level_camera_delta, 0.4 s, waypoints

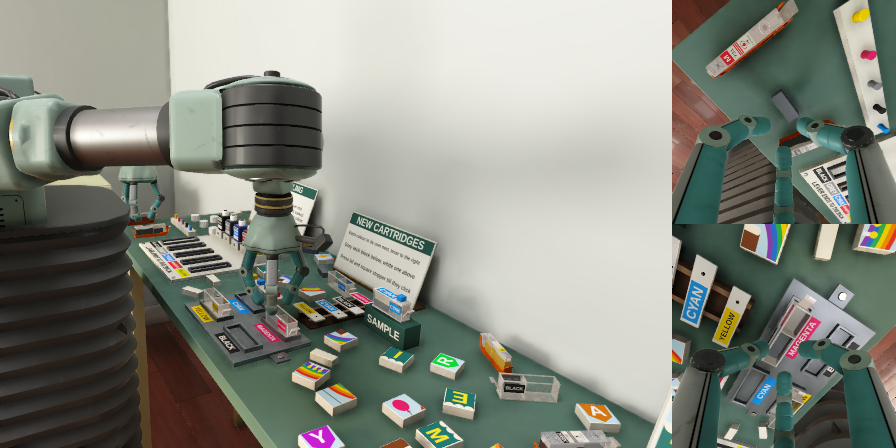R -87 334 740, 1 100 0, -82 1 -57, 36, tips 0 -26 146, 22 13 146, -22 13 147. L -507 341 1264, 5 100 -8, 83 0 56, 32, tips 0 24 146, 21 -12 146, -21 -12 146. Base. Camera 390, 1 26 97, 100 -5 0

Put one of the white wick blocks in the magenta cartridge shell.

R501492501500500500501t500500500i500500500m500500500 L500500500500500500501t500500500i500500500m500500500 B500500500
